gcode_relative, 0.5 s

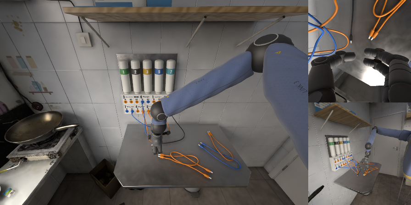R 658 74 132, 32 12 -94, -88 -33 -34, 20, tips 0 -22 159, 15 21 160, -15 21 160. Base. Head 7 31. Camera 147 8 773, 85 11 -52, 13 -99 0

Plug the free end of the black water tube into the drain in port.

G91 G1 X18.9 Y2.5 Z-18.3 A0.3 B0.1 C0.4 S20.4
